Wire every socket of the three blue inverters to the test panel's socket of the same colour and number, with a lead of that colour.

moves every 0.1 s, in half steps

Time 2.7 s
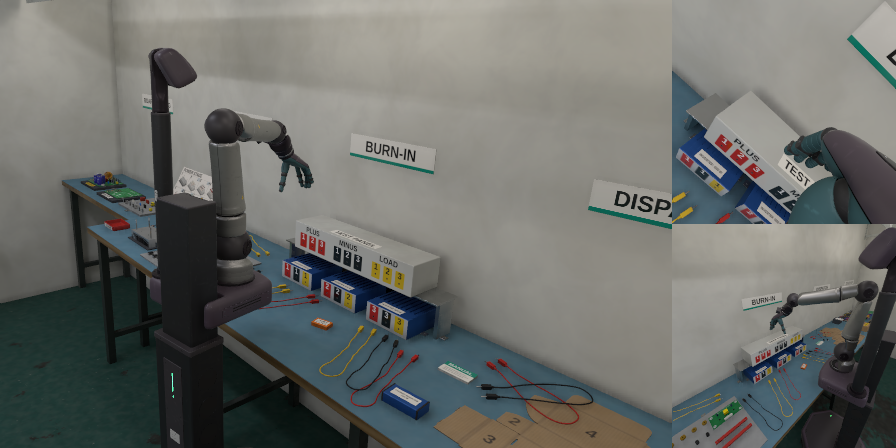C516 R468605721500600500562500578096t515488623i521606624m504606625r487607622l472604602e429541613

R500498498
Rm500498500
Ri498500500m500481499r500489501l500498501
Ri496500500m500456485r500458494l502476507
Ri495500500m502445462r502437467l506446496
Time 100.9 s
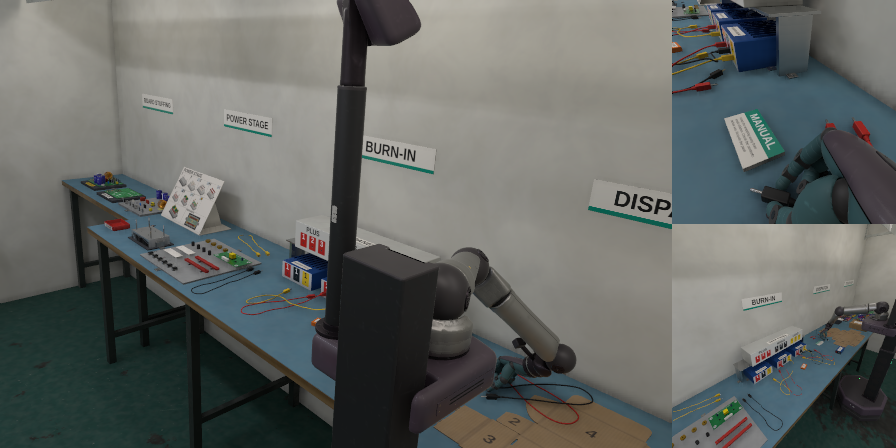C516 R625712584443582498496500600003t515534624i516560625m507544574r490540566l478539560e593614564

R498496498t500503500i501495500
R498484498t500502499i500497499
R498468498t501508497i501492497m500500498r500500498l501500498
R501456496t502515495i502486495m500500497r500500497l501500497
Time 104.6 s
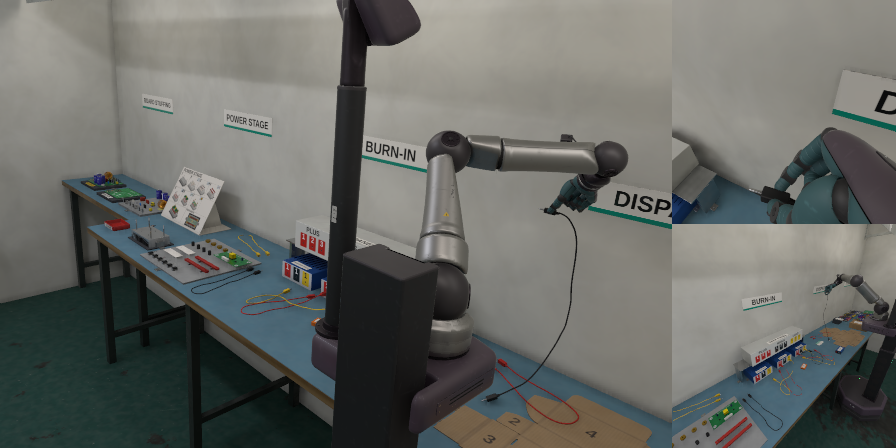C516 R649576585457583536565501576001t515535624i516558625m507545563r490543556l478542551e568539550

R531392424500538498500
R531416398500542498500
R528446377500542500500
R524474364500540500500
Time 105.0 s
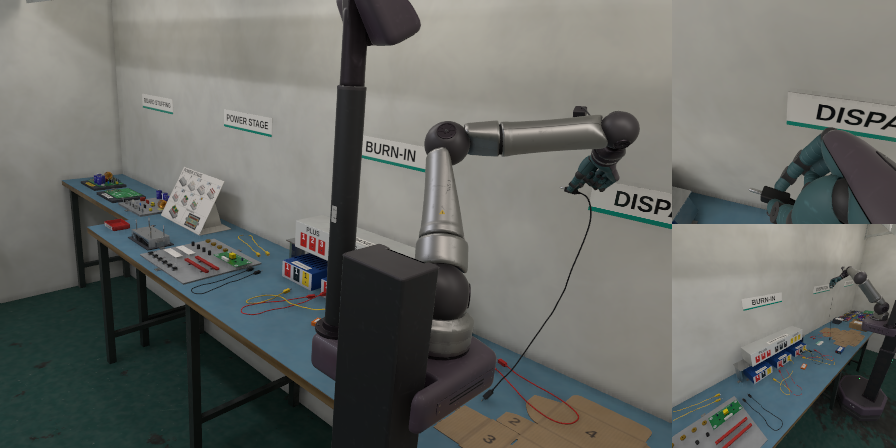C516 R654560571467583545581500559001t515535624i516558625m507545563r490543556l478542551e566534545

R523496360500538500500e502490490
R521510358500538500500e507496493
R519518359500536500500e515498494
R517520357498536500500
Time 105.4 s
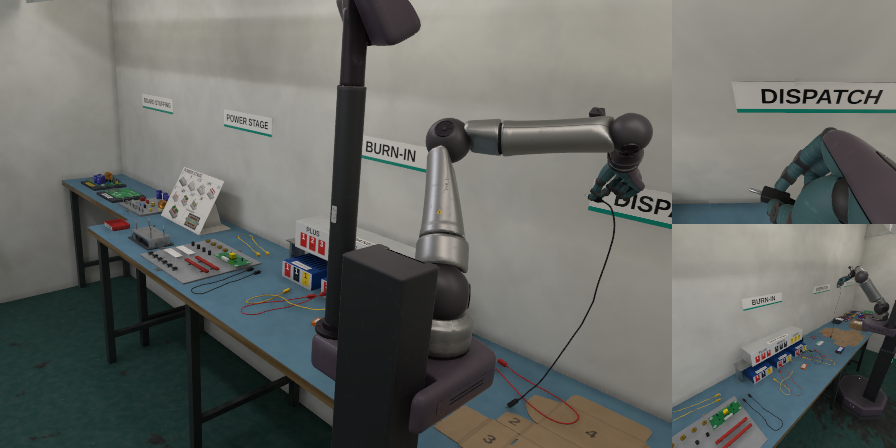C516 R658561548478583552592500540001t515535624i516558625m507545563r490543556l478542551e567532543

R517520357498536500500
R517520357498536500500
R517520359498536500500
R517522361500536500500
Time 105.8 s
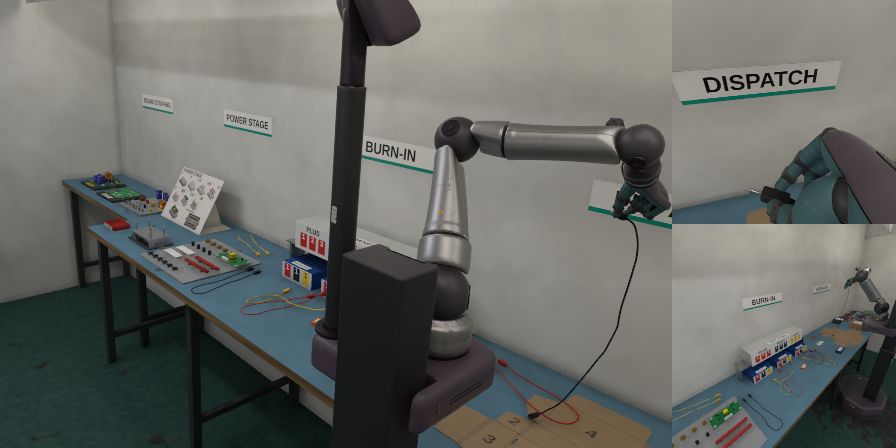C516 R662564525489583555598500520001t515535624i516558625m507545563r490543556l478542551e571531541

R516520363498534500500
R516520367498534500500
R514516377498530500500
R513516393500528500500
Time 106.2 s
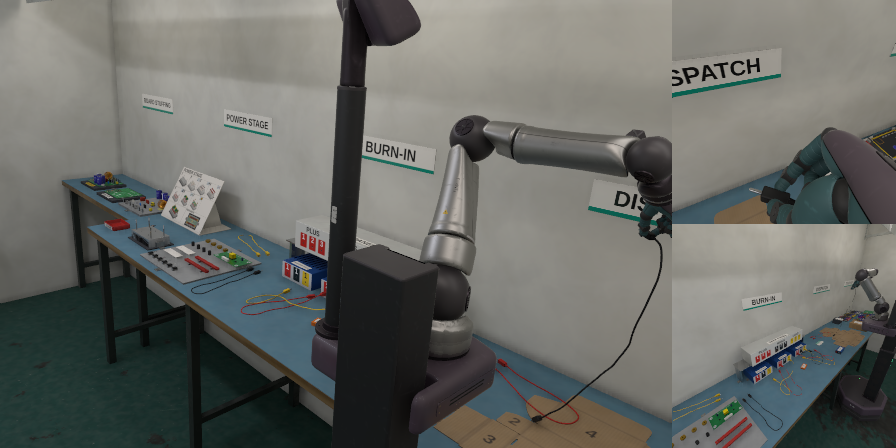C516 R665568503500583555600500501001t515535624i516558625m507545563r490543556l478542551e579530536

R510514411500522500500
R507510430500518500500
R504506450498512500500
hold
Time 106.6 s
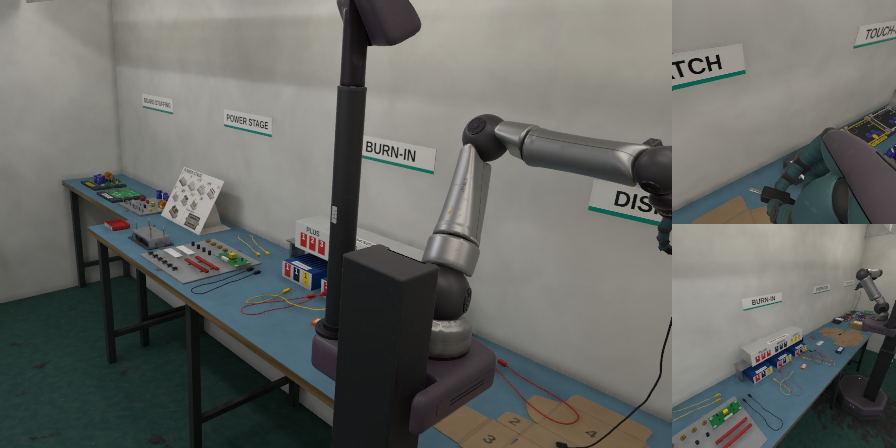C516 R667570491506583555599500490001t515535624i516558625m507545563r490543556l478542551e584528532

hold
R498498498500502500500
R498498498
hold
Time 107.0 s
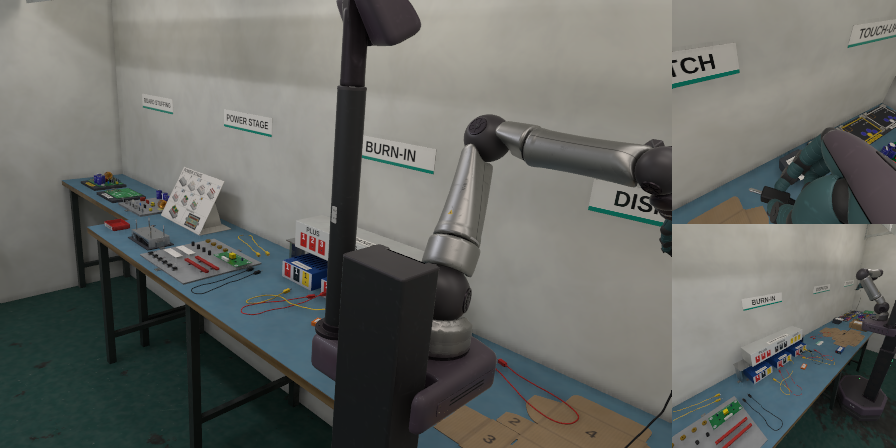C516 R667570489507583555599500488001t515535624i516558625m507545563r490543556l478542551e584529532

R498500498
hold
hold
B496500500
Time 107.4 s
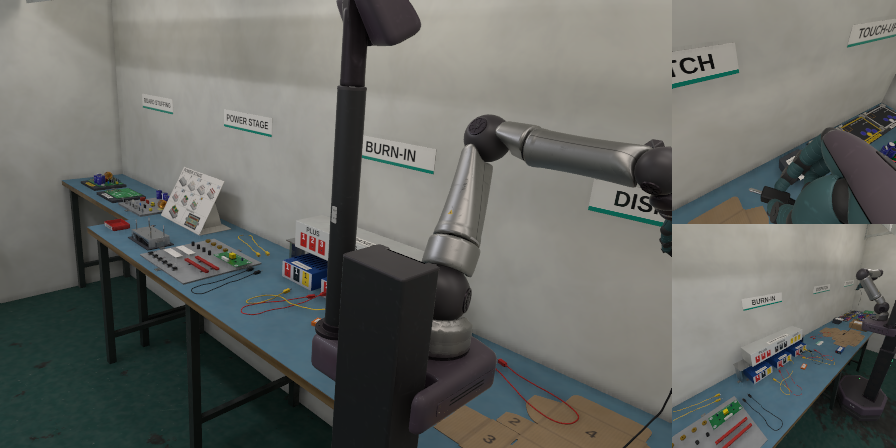C516 R667570489507583555599500488001t515535624i516558625m507545563r490543556l478542551e584529532

B484500500
B468500500
B453501500
B444501500
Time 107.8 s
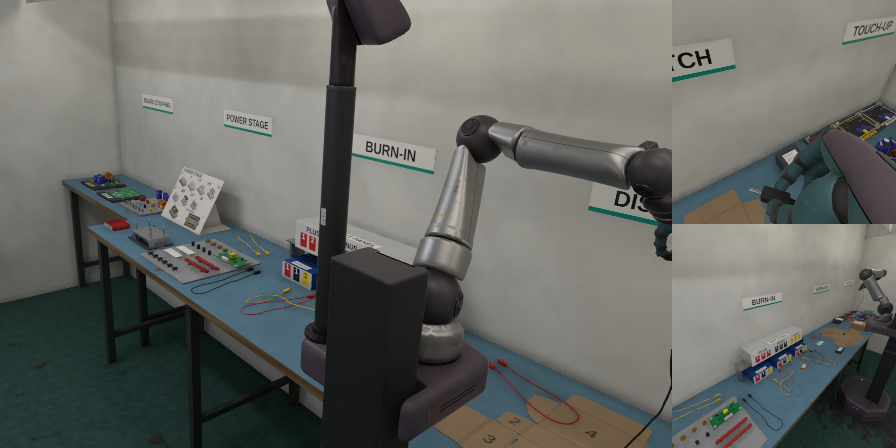C516 R659570482507583555599500488001t515535624i516558625m507545563r490543556l478542551e576528524

B443501500
B449501499
B461501499
B478500500
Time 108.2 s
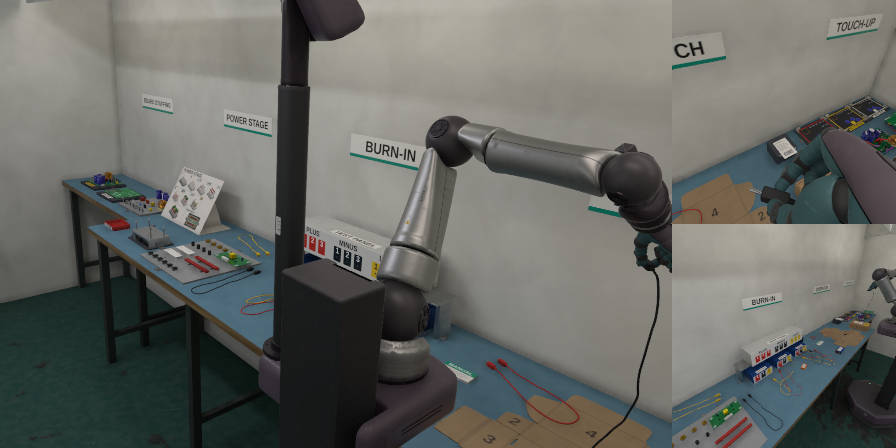C516 R642570467507583555599500488001t515535624i516558625m507545563r490543556l478542551e560529510

B493501500
B501506500
B502513500
B501522500
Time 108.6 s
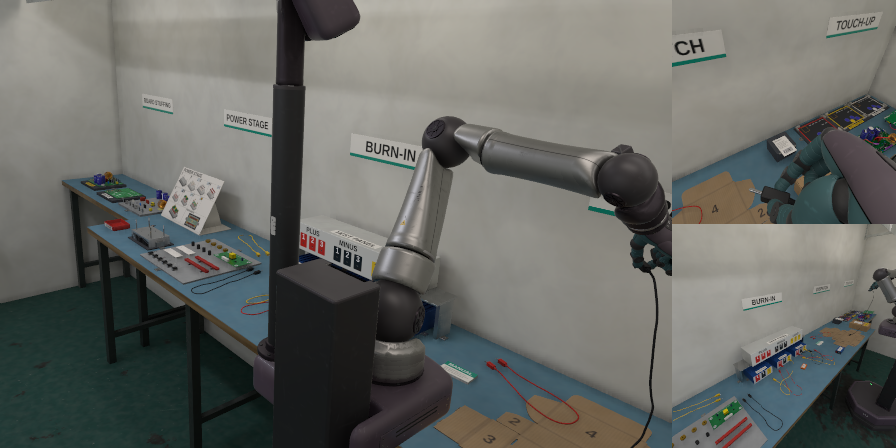C516 R641570468506583555599500488001t515535624i516558625m507545563r490543556l478542551e558529511

B499530500
B498537500
B499543500
B499549500
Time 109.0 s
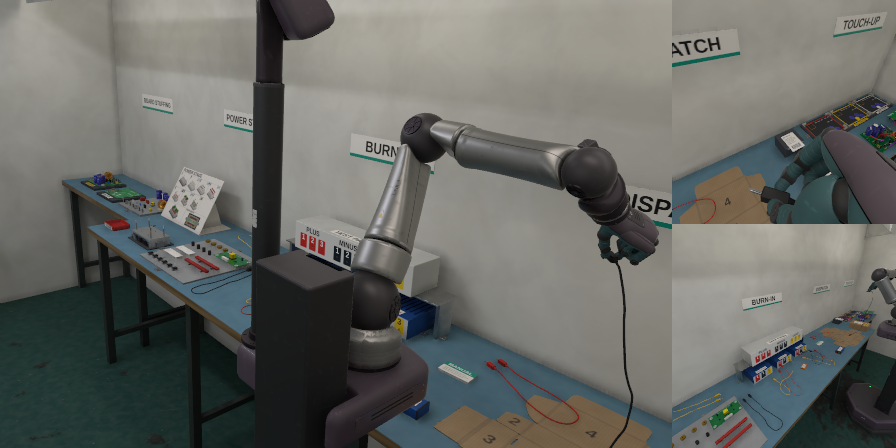C516 R630570478507583555599500488001t515535624i516558625m507545563r490543556l478542551e547529521

B500555500
B499560500
B500565500
B499569500
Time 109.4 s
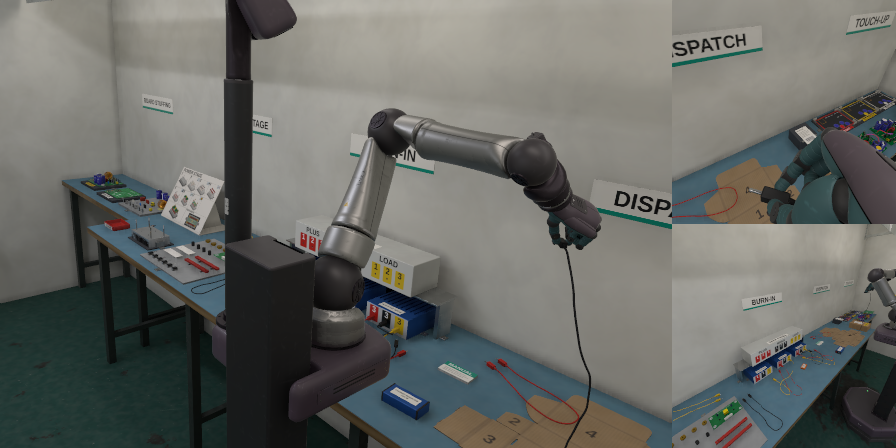C516 R614570496507583555599500488001t515535624i516558625m507545563r490543556l478542551e531529539

B499572500
B499573500
B500574500
B500575501
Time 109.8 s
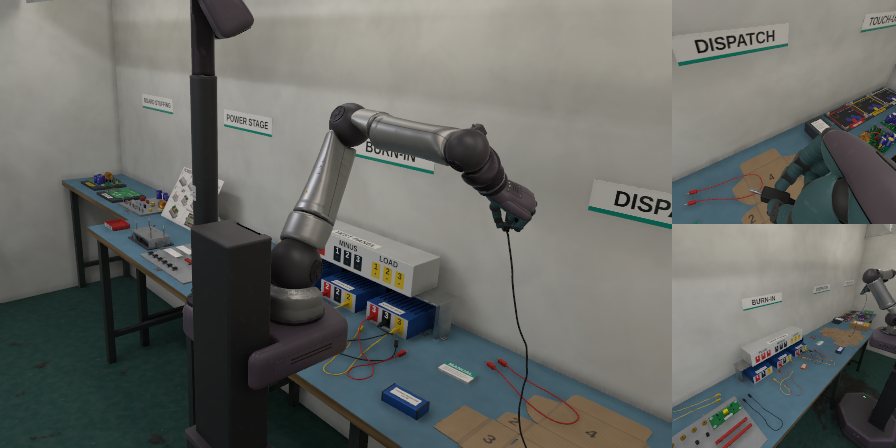C516 R593570518507583555599500488001t515535624i516558625m507545563r490543556l478542551e510529561

B499575500
B499573500
B499571500
B499569501
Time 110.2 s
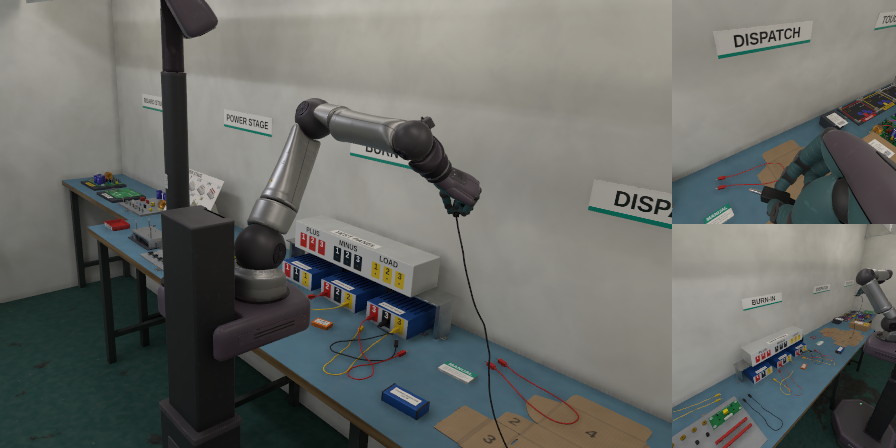C516 R572570540507583555599500488001t515535624i516558625m507545563r490543556l478542551e489529583

B499565500
B500560500
B500555500
B500550500
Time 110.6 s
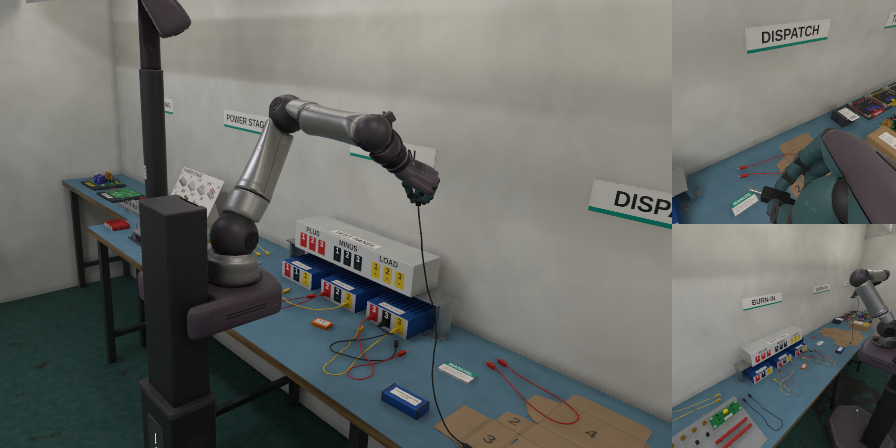C516 R554570559507583555599500488001t515535624i516558625m507545563r490543556l478542551e471529602

Rt501516494 B499544500
B499537500
B500530500
B500522500
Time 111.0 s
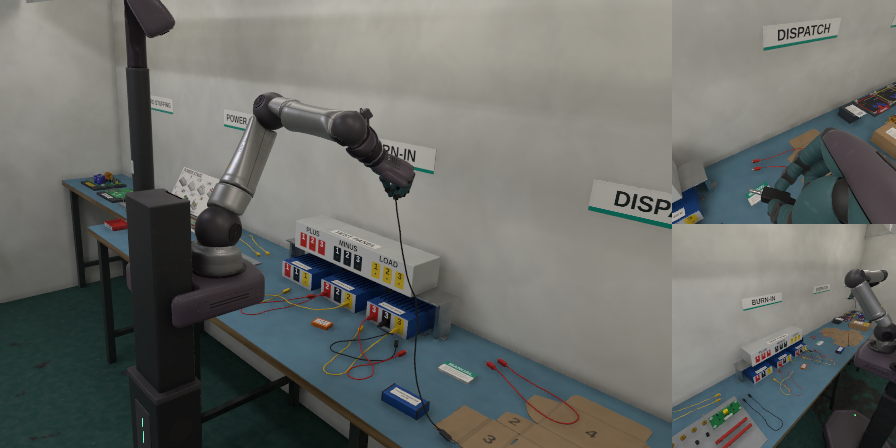C516 R543570571507583555599500488001t515535624i516558625m507545563r490543556l478542551e460529613

B500515500
hold
B501506500
B504512500
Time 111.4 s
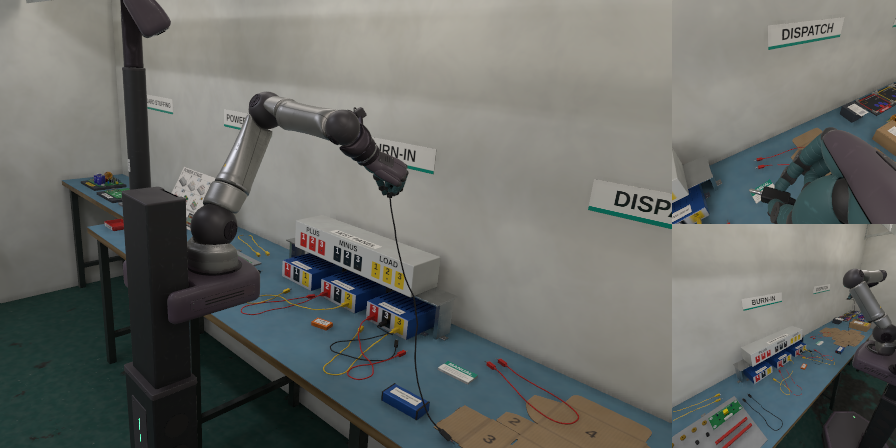C516 R540570574507583555599500488001t515535624i516558625m507545563r490543556l478542551e457529617

B507523500
B510534500
B513544500
B516552500
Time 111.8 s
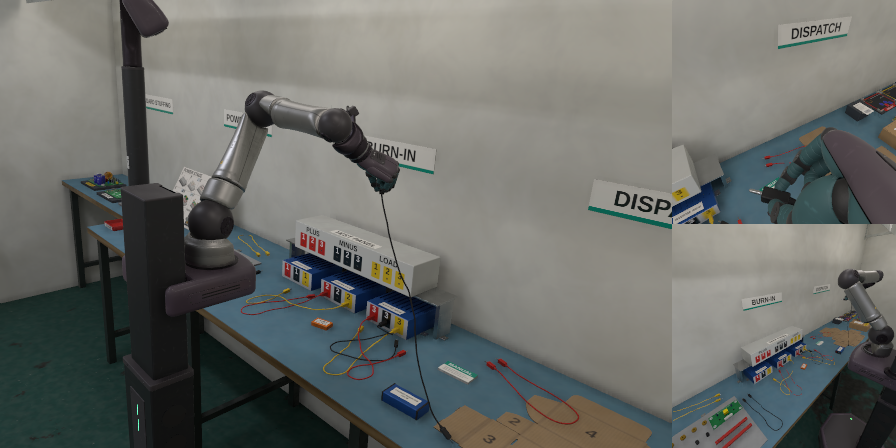C516 R534570585507583555599500488001t515536624i516558625m507545563r490543556l478542551e451529629

B517558500
B518563500
B519566500
B520567500
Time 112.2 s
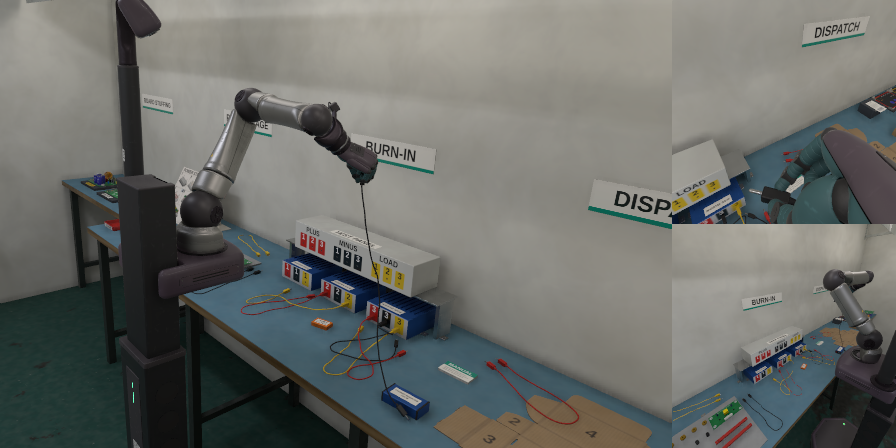C516 R523570609507583555599500488001t515536624i516558625m507545563r490543556l478542551e440529652

B520567500
B520565499
B518561500
B516555500
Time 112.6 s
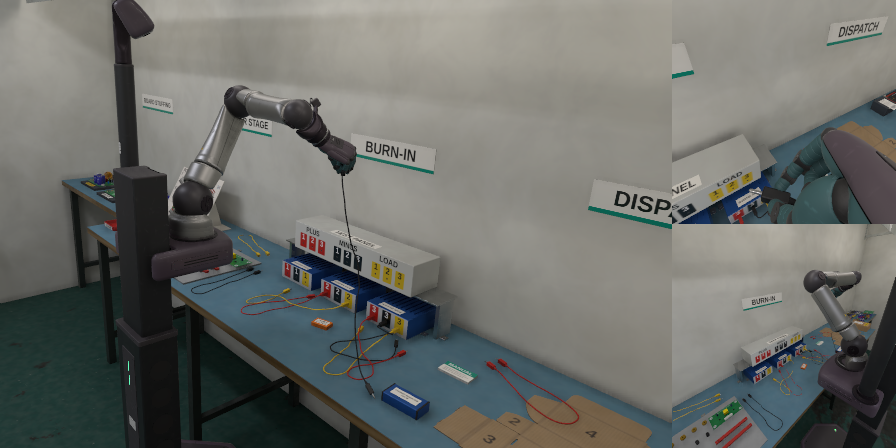C516 R510570635507583555599500488001t515536624i516558625m507545563r490543556l478542551e427529678

B514548500
B512540500
B509530500
B506520500
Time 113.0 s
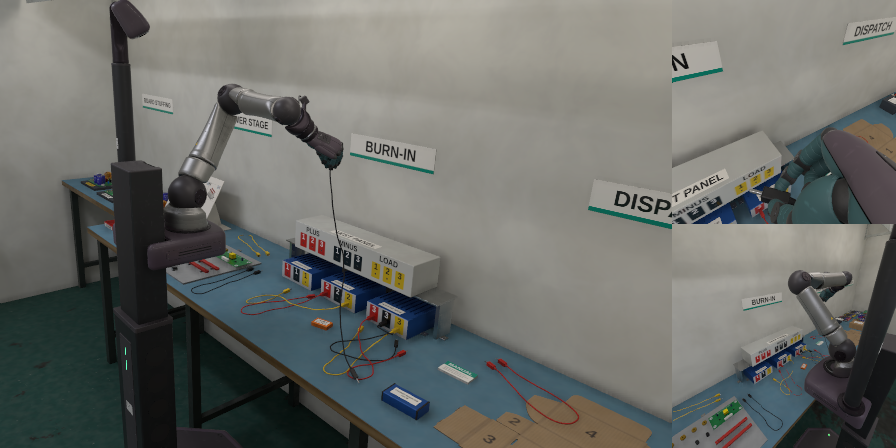C516 R501570651507584555599500488001t515536624i516558625m507545563r490543556l478542551e419529694

B503509500
hold
hold
Rt503516495
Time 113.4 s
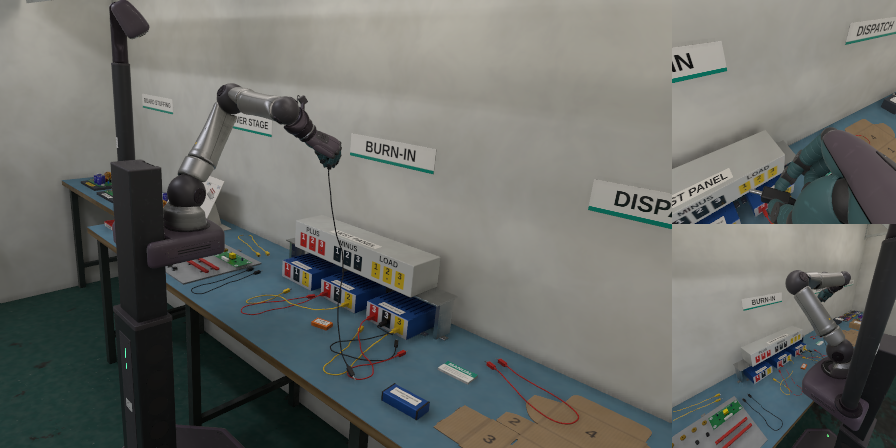C516 R501570653507583555599500488001t515536624i516558625m507545563r490543556l478542551e418529696

hold
hold
hold
hold
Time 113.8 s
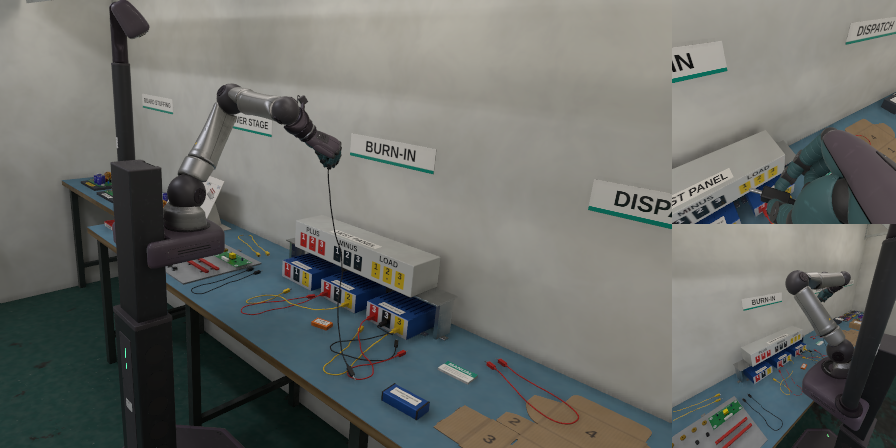C516 R501570653507583555599500488001t515535624i516558625m507545563r490543556l478542551e418529696

hold
hold
R497520504500504500500
R496546512500508500500
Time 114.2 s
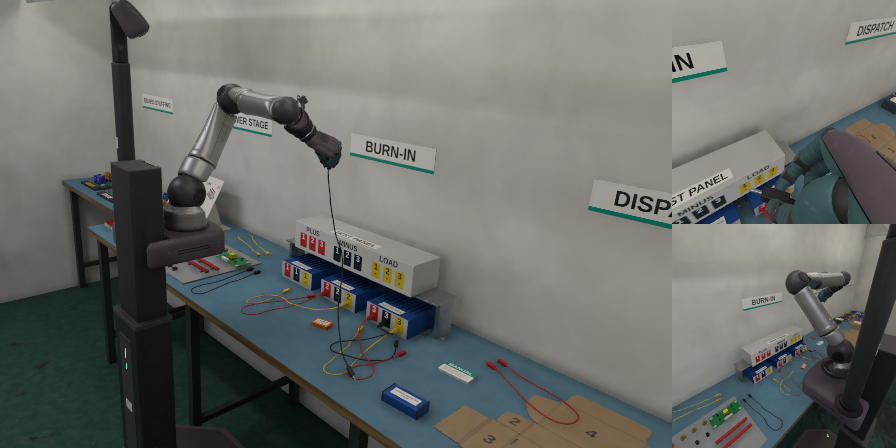C516 R501570653507583555599500487001t515535624i516558625m507545563r490543556l478542551e418529696

R494580523500512500500
R495604532500516500500
R494622538500520500500
R494634539500522500500
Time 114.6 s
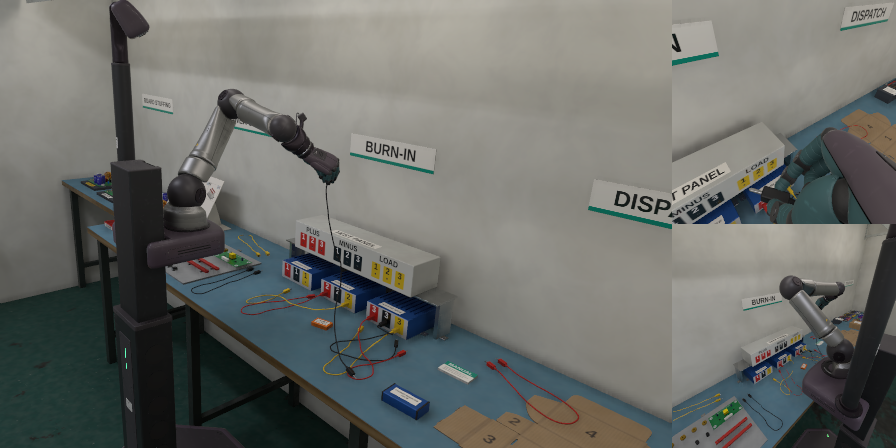C516 R501586658511583554598500479001t515535624i516558625m507545563r490543556l478542551e417534704

R491638541498524500500
R491640541498524500500e490564563
R491640541498524500500e492570562
R492640539500524500500e496574560
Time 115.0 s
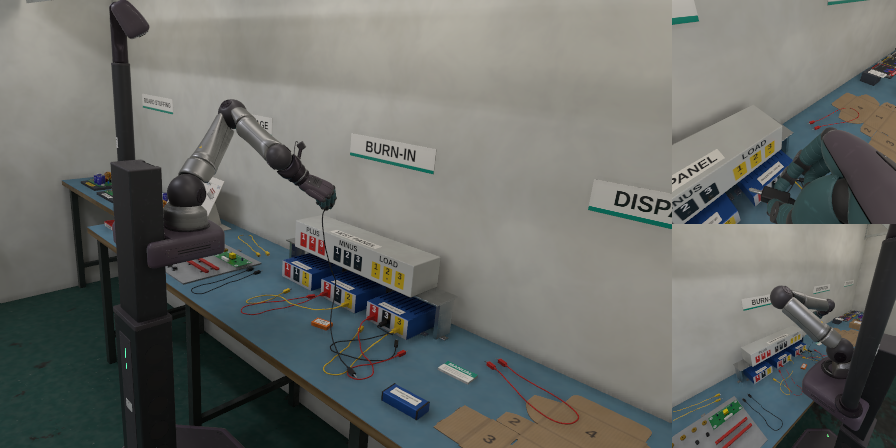C516 R500609665519583552594500467001t515535624i516558625m507545563r490543556l478542551e415544714

R494640539500522500500e497580558
R492640539500524502500e493588558
R492640539500524502500e486598559
R493638541500524500500e480606558
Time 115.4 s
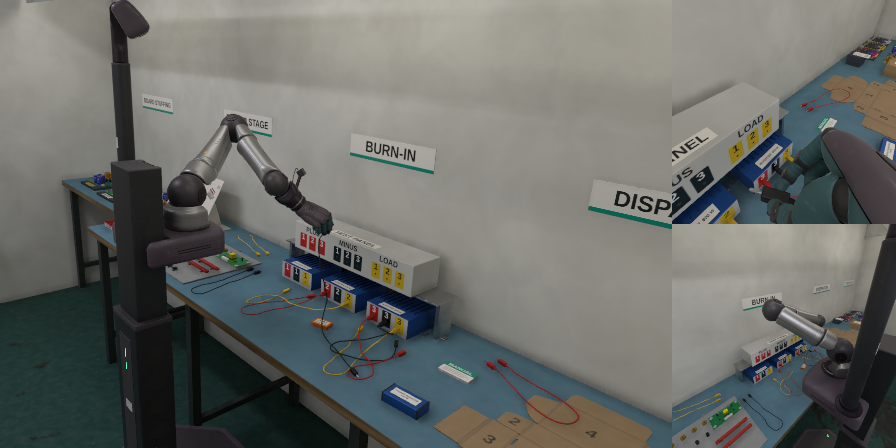C516 R499632673525584549589500455001t515535624i516558625m507545563r490543556l478542551e414558724

R494638539498524500500e473614554
R494638539498522500500e468614549
R493640541500522500500e461614542
R492640539500524500500e456612533
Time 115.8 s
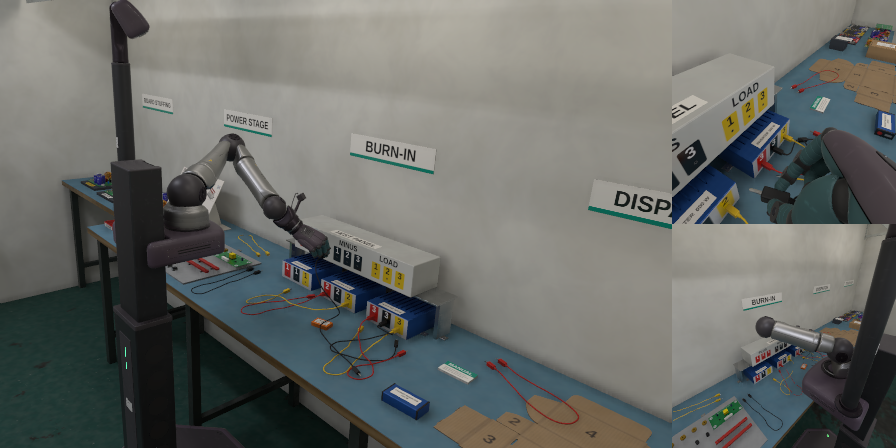C516 R499655679531584545583500444001t515535624i516558625m507545563r490543556l478542551e410577732

R493640541500524500500e451610526
R493640541500524500500e454602519
R493640541500524500500e462594512
R495638542500522500500
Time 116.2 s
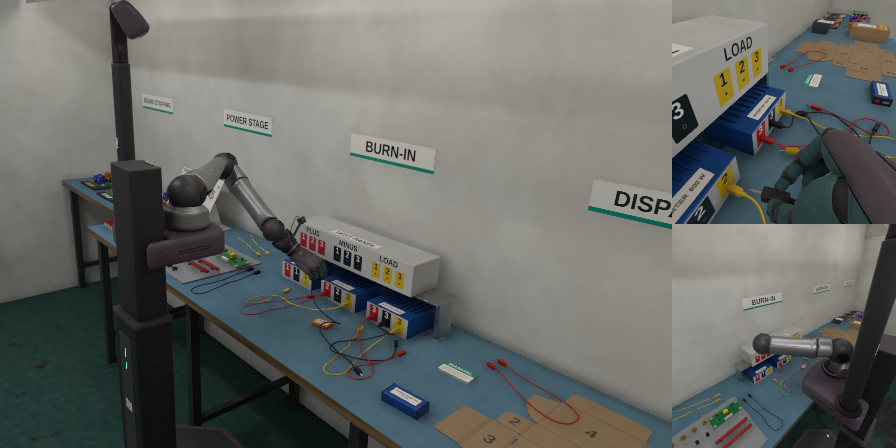C516 R498679687537584540574500433001t515535624i516558625m507545563r490543556l478542551e402595736

R498632540500520502500
R503622541500518502500
R516600541500514502500
R528578539
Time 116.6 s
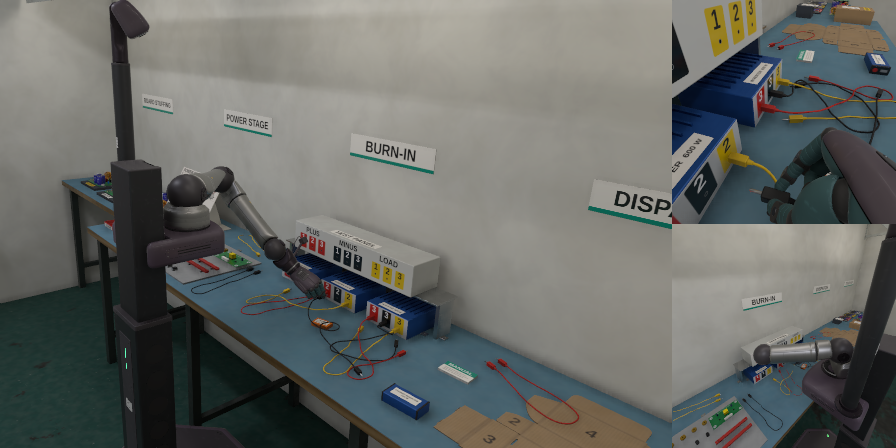C516 R499700694540584536567500425001t515535624i516558625m507545563r490543556l478542551e400607736

R533548536
R532526529
R521510518
R511502506
